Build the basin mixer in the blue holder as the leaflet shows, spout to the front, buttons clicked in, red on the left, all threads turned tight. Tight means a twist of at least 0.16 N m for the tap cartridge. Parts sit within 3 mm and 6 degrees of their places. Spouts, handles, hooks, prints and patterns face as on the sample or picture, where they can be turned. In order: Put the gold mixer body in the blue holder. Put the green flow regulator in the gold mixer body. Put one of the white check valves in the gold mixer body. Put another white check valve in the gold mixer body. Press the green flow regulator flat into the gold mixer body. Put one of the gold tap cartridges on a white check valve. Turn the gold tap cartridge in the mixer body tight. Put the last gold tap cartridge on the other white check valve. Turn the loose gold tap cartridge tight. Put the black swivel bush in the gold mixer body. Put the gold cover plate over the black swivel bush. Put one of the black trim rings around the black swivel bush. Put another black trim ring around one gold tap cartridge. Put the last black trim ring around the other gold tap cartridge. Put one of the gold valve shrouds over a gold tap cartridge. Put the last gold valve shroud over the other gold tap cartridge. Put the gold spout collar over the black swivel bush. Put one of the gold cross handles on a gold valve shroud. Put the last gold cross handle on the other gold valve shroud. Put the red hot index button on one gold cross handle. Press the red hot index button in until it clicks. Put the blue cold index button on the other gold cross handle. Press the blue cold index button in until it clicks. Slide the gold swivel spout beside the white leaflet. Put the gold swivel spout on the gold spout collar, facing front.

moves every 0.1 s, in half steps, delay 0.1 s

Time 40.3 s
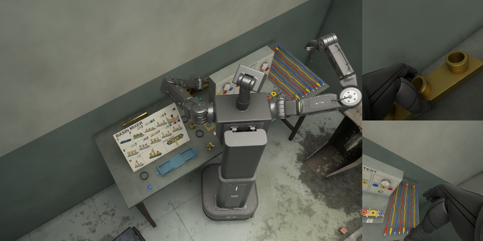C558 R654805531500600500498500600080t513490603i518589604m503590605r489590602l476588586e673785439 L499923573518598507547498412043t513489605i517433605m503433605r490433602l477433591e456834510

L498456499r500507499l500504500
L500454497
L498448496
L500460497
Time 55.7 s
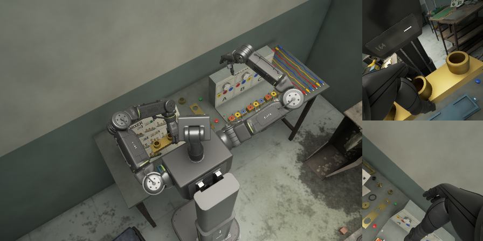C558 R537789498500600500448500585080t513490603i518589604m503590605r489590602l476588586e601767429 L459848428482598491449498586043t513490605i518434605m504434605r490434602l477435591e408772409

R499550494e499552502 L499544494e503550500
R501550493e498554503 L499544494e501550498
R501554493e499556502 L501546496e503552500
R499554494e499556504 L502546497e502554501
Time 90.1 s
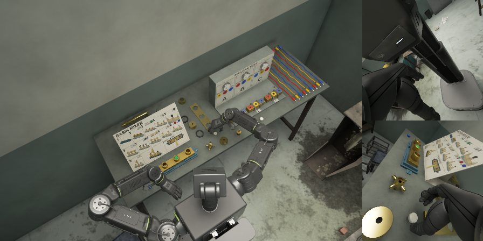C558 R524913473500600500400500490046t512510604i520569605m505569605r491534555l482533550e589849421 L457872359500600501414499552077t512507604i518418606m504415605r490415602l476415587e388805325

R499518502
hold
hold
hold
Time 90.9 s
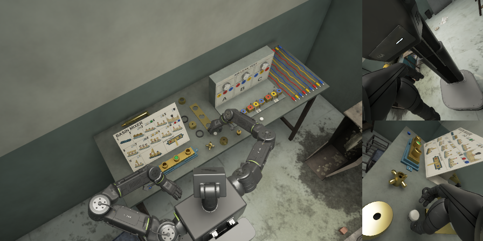C558 R524918475499600500401499490039t512514604i520566605m505565605r491534555l482533550e587850422 L457873359500600501414499552077t512507604i518418606m504415605r490415602l476415587e388805325

R500526497t500504500i500495500m500495500
R500518497501500498500t500504500i500495500m500495500
R500508497t500504500i500495500m500495500
Rt500504500i500495500m500495500
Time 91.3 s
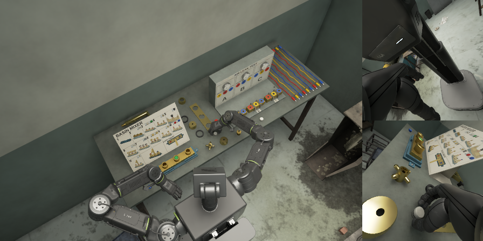C558 R524922475500600500401500490029t513518604i520560605m505559605r491534555l482533550e585852422 L457873359500600501414499552077t512507604i518418606m504415605r490415602l476415587e388805325

Rt500504500i500495500m500495500
Rt500504500i500495500m500494500
R500498497t500504500i500495500m500494500
Rt500499500i500495500m500499500
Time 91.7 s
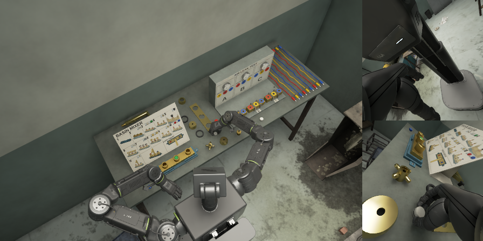C558 R524922475500600501401500490020t513522605i520554605m505555606r491534555l482533550e585853422 L457873359500600501414499552077t512507604i518418606m504415605r490415602l476415587e388805325

Rt500501500i500498500m500498499
Rt500507498i499498499m500496498l500500499
Rt501513497i499497499m500494498r500500497l501500498
hold
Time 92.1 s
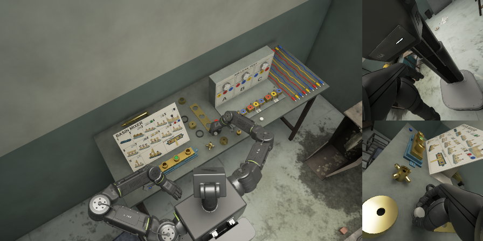C558 R524922475500600501401500490018t512521605i520552605m506553605r491534555l482533550e585853422 L457873359500600501414499552077t512507604i518418606m504415605r490415602l476415587e388805325

Ri499496499l501500498
Rr500500498l501500498
Ri499495498r500500498
Rm499494497r500500498l500500498
hold
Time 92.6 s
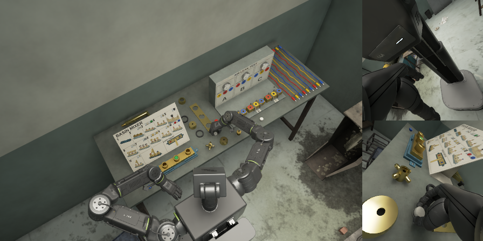C558 R524922475500600501401500490017t513523604i520552606m506553606r492534552l483533547e585853422 L457873359500600501414499552077t512507604i518418606m504415605r490415602l476415587e388805325

Rt501511497r500500498l500500498
hold
R500496497
R494480495m500494498r500501498l500501499
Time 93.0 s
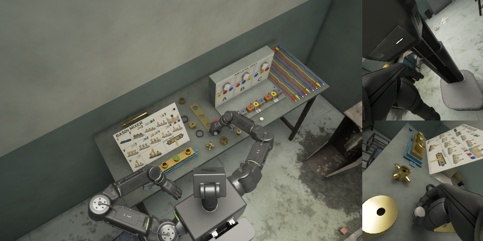C558 R524922475500600501401500490017t513523604i520552605m505552605r492534550l482533545e585853422 L457873359500600501414499552077t512507604i518418606m504415605r490415602l476415587e388805325

R483464492
R455450482
R424448473500502500500
R398450464r500501499l500501499
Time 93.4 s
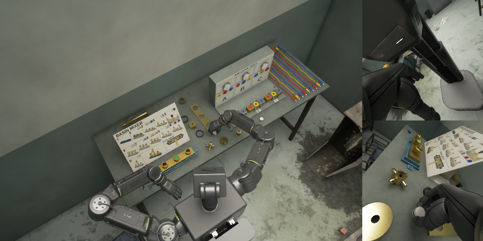C558 R521918474500600501400500490017t513523604i520552605m505552605r492534548l482534544e586851422 L457872359500600501414499552077t512507604i518418606m504415605r490415602l476415587e388805325

R384452459500504500500e464492522
R380456458502504501500e453496527
R380460455e449496526
R382464452500504503500e440500527
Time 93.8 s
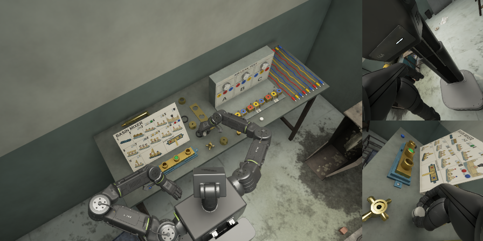C558 R503910468500600501400501492017t513523604i520552605m505552605r492535547l482535543e581849426 L457873359500600501414499552077t512507604i518418606m504415605r490415602l476415587e388805325

R384466446
R385470439500504500500
R388474431500504500500
R393480422500504500500
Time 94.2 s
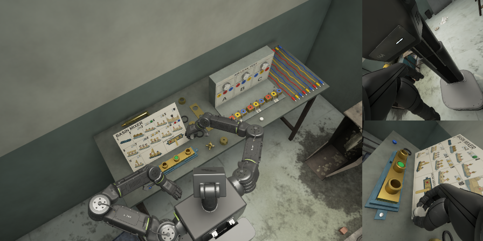C558 R485905461500600501400500494017t513523604i520552605m505552605r492535547l482535543e571849430 L457872359500600501414499552077t512507604i518418606m504415605r490415602l476415587e388804325

R399484414502504501500
R406488407502504501500
R412492402500504503500e435508507
R415496398499504502500t500512497r500501499
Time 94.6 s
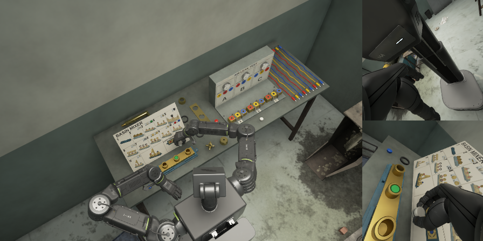C558 R465902446500600501400500496017t513523604i520552605m505552605r492535547l482535543e560851432 L457873359500600501414499552077t512507604i518418606m504415605r490415602l476415587e388804325

R418500398499504502500i499494499
R420504398500504500500t500513497m500493498
R427508403i499494498
R442516423
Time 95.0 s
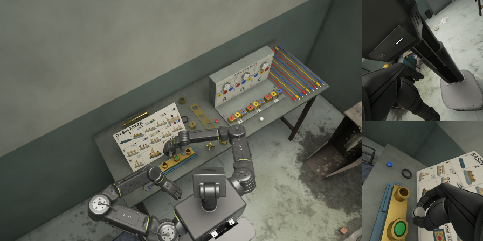C558 R450902429500600501400500499017t512523604i520552606m505553606r492536547l482535543e548853432 L457873359500600501414499552077t512507604i518418606m504415605r490415602l476415587e388805325

R461520446m500493497
R481516472
hold
hold
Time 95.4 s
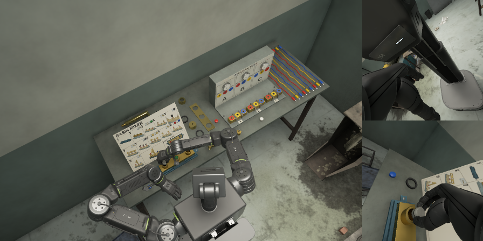C558 R442905418500600501400500499017t512523605i520552605m505552606r492536547l482535543e539857430 L456873359500600501414499552077t512507604i518418606m504415605r490415602l476415587e388805325

R503500500
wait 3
R503500500
R504500501
hold
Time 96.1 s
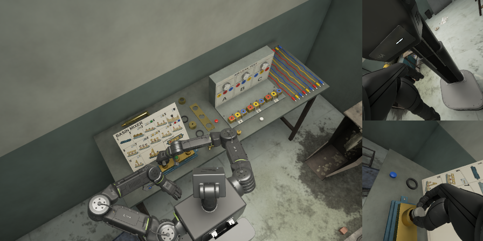C558 R442905418500600501400500499017t512523605i520552605m506552606r492536547l482535543e539857430 L457873359500600501414499552077t512507604i518418606m504415605r490415602l476415587e388805325

hold
hold
Rt502516495i499494498m499492497
R501502496500502500500t502517495i499493498
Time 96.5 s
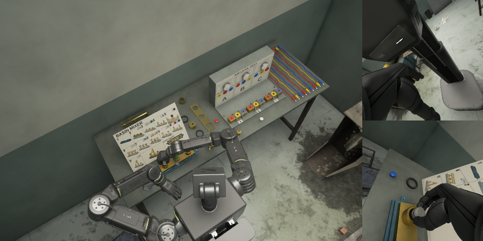C558 R442905418500600501400500499017t512523605i520552605m506552606r492536547l482535543e539857430 L457873359500600501414499552077t512507604i518418606m504415605r490415602l476415587e388805325

R499506494t502518495
R499510494m500491496
R501512498t501514496i499494498m500492497
R501514498t501512496m500493497
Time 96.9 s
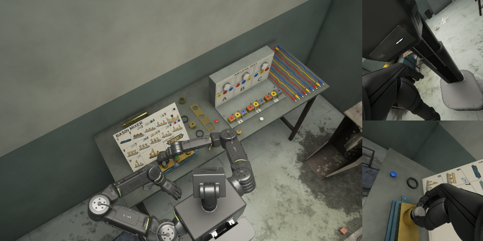C558 R442906418500600501400500500016t513523605i520552605m505553606r492536547l482535543e539858430 L457873359500600501414499552077t512507604i518418606m504415605r490415602l476415587e388805325

R501512498
R501508498
Rt501514496
Rt501516496i499494498m500492497
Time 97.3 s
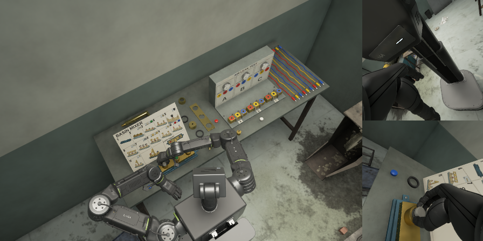C558 R442908418500600501400500500016t513523604i520552605m505552605r492536547l482535543e539859429 L457873359500600501414499552077t512507604i518418606m504415605r490415602l476415587e388805325

Rt501518495i499493498
Rt501519494m500491496
Rt501514496i499494498m500493497
Rt500505499i500498499m500498499
R501502498t500499500i500501500m500501500
Rt500498500i500501500m500501500
R502500497t500498500i500502500m500502500
R502492497500500497500t500498500i500503500m500502500
R502482497497500495500t500495500i500506500m500507500r500499501l500500501
R502476497498500493500t500497500i500506500l501498502
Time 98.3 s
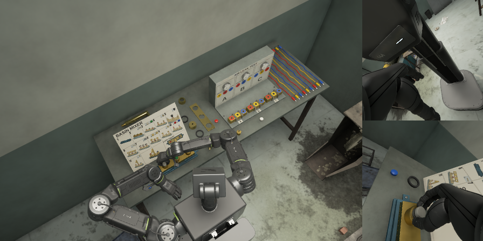C558 R442908418500600501400500500021t513520604i520554605m505555606r492536547l482535543e539859429 L457873359500600501414499552077t512507604i518418606m504415605r490415602l476415587e388805325

R501476498498500493500t500499500r500499504l500498504
R501482498499500494500r500499503l500499503
Rr500499506l500500502
Rl501500501
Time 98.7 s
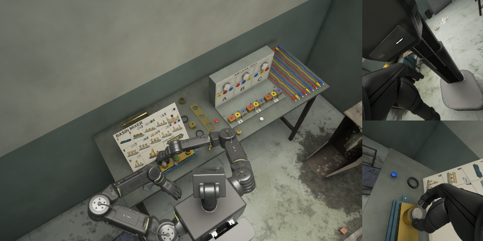C558 R442905418504600500400504500030t513518604i520560605m505561606r492535550l482533546e537857430 L457873359500600501414499552077t512507604i518418606m504415605r490415602l476415587e388805325

Rl500500501
Rr500500502l500500501
Rt500503500i500498500m500497500l500500503
R501500498t500508500i500492500m500491499
R501502498t500512500i500489500m500488500
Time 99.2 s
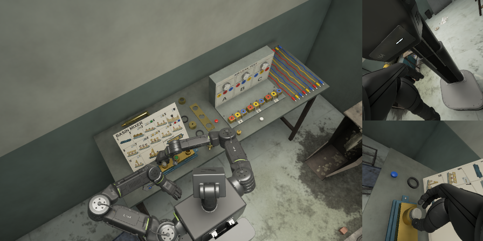C558 R442904418505600500400505500029t513518604i520560605m505560606r492534555l482533548e537856430 L457873359500600501414499552077t512507604i518418606m504415605r490415602l476415587e388805325

Rt500502500i499499500m500499500
Rt501508498i499497499m500496499r500500499l500500499
Rt500502500i500496500m500500499r500500501l501500500
Rt500503499i500497500m500497499r499500500
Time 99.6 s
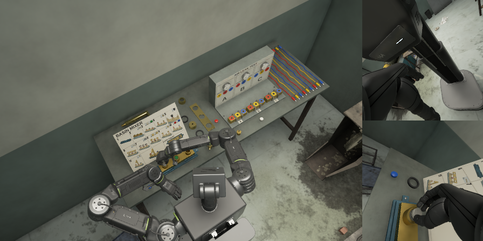C558 R442905418505600500400505500014t513526604i520554605m505553605r492534555l482533550e537856430 L457873359500600501414499552077t512507604i518418606m504415605r490415602l476415587e388805325

Rt500504499i500498500m500496499r500500499l500500499
Ri499500499r500500498l500500498
R503504500r500500497e499496502
R504510498l500500498
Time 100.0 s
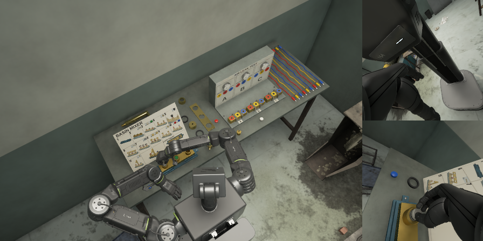C558 R442905418505600500400505500006t513532603i520550605m506552605r492534554l482533549e537856430 L456873359500600501414499552077t512507604i518418606m504415605r490415602l476415587e388805325

R504514498r500501498l500501499
R504518498
R504520498
R503520500l500500499
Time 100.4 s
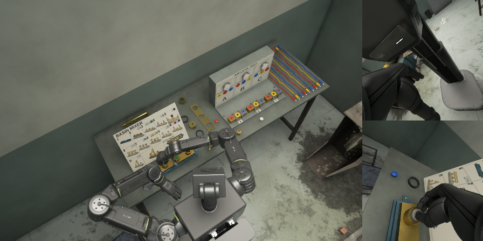C558 R442906418505600500400505500005t513533603i519550604m506551605r492534552l482533547e537856430 L456873359500600501414499552077t512507604i518418606m504415605r490415602l476415587e388805325

R503522500t500502500i500499500m500497499
R503526500t500503499i500498500
R503530500t500504499m499496499r500500499
R503534500t501505498i500497499m499495498l500500499
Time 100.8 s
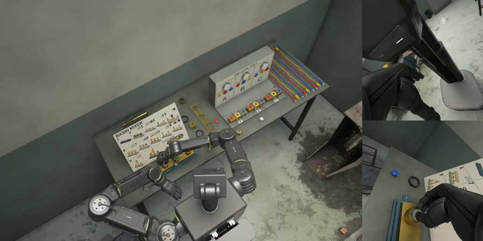C558 R442907418504600500400504500005t513532603i519549604m506551605r492535551l482534546e536857430 L457872359500600501414499552077t512507604i518418606m504415605r490415602l476415587e388805325

R503536500t501506498r500500498
Rt501508498i500497499m500494498l500501499
hold
Rt502510498i499496499m500493498r499501498l500501499
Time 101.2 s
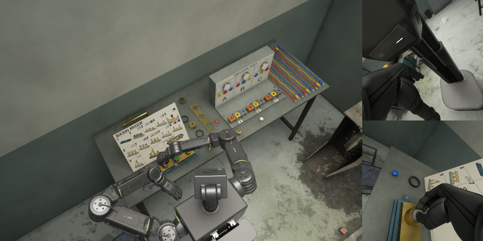C558 R442907417504600500400504500004t512532601i519548604m505551604r492535550l482534545e536857429 L457872359500600501414499552077t512507604i518418606m504415605r490415602l476415587e388805325

Rt502511497m500492497l500500499
hold
hold
Rt502511497r500501499l501501499
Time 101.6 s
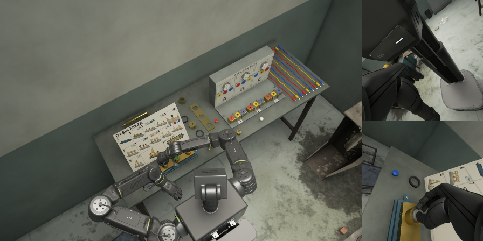C558 R442907417504600500400504500004t512533602i519548604m505551605r491536548l481535544e536857429 L457872359500600501414499552077t512507604i518418606m504415605r490415602l476415587e388805325

R502536501
R502540501
R502542501
R502546501
R500548503
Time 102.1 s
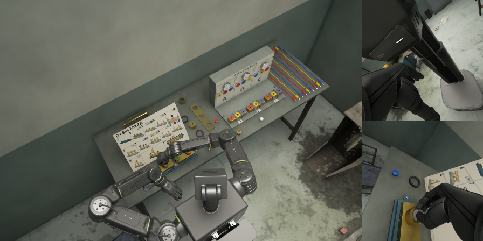C558 R442907417504600500400504500004t512533601i519548604m505551605r491536547l482536543e536857429 L457872359499600501414499552077t512507604i518418606m504415605r490415602l476415587e388805325

hold
R495504503500500500500
hold
hold
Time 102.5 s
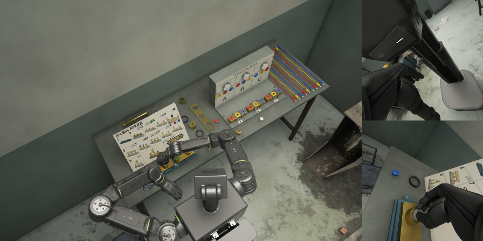C558 R442907417505600501400505500004t512533602i519548604m505551605r491536547l482536543e536857429 L457872359499600501414499552077t512507604i518418606m504415605r490415602l476415587e388805325

Rt502510497i500497499m499493497
Rt500504499i500501500m500497499
Rt500504499i500499500r500499501l500499500
R503502500t501504499m500496499
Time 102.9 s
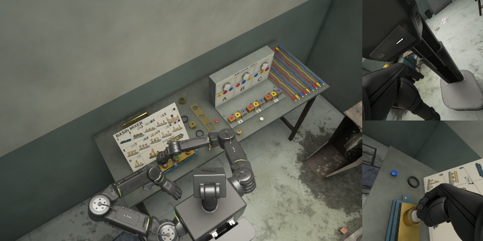C558 R441907418504600501400504500000t513537601i519546603m505547604r491536547l482536543e536857430 L457872359500600501414499552077t512507604i518418606m504415605r490415602l476415587e388805325

R503496500t501505498m500496498
R501490498t501506498i500497499m500495498
R502486497i500498499r500501499
Rt501505498i499497499
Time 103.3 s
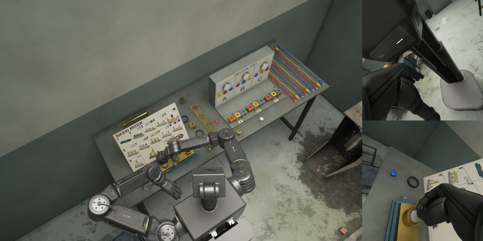C558 R441906418505600500400505500000t514539601i519546604m505545603r491535548l482535543e536857430 L456873359500600501414499552077t512507604i518418606m504415605r490415602l476415587e388805325

Rt501508497i499495498m499496498
Rt499492503i501502501m500504502r500498508l501498507
Rt499496502i500501501m500501502
Rt499492503i500502501m500504502r500499504l500499503
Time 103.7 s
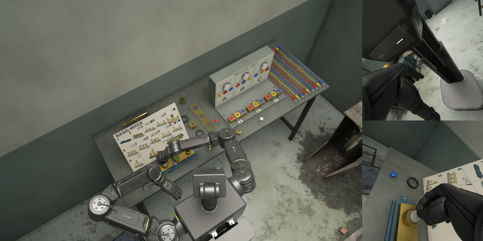C558 R441905418505600500400505500000t513537602i520547604m505545604r492535551l482533546e536856430 L457872359500600501414499552077t512507604i518418606m504415605r490415602l476415587e388805325

R498498499t499489502i500507501m500508501r500500502l500500501
R494498498500500503500t500485501i500513500m500514500l500500501
R490498500t500485500i500513500m500514500
R487500500499500504500i500509500
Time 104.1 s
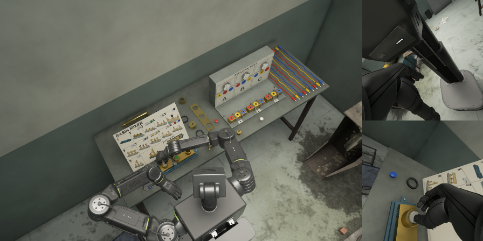C558 R440905418504600500400504500019t513524605i520556605m505556605r492534555l482532549e536856430 L457872359500600501414499552077t512507604i518418606m504415605r490415602l476415587e388805325

R486500502t500495500
R486500499499500504500
R486500499
R486500499501500506500
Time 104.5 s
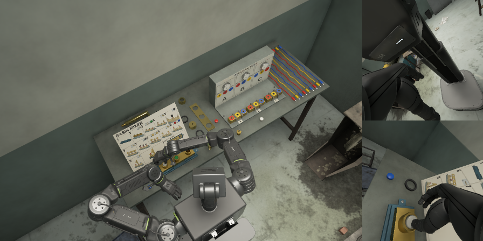C558 R438905418502600500400502500033t512516604i520562605m505562605r492534555l482532550e534857429 L457872359500600501414499552077t512507604i518418606m504415605r490415602l476415587e388805325

R489498501
hold
hold
R501500498
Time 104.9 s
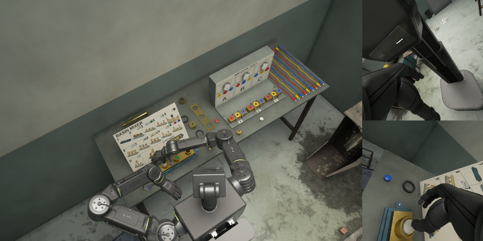C558 R435905418500600500400500500033t512516604i520562605m505562605r492534555l482532550e533857429 L457872359500600501414499552077t512507604i518418606m504415605r490415602l476415587e388805325

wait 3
R501504498
R501508498
R501510498
R501508498
